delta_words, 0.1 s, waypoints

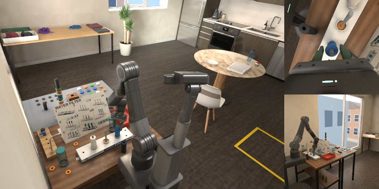R -111 1005 1013, -10 97 -24, -92 0 38, 54. Base. Camera 1141, 4 56 83, 100 -8 0

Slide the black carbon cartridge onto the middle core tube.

R up 17 near 1 tipaway 0 B500500500
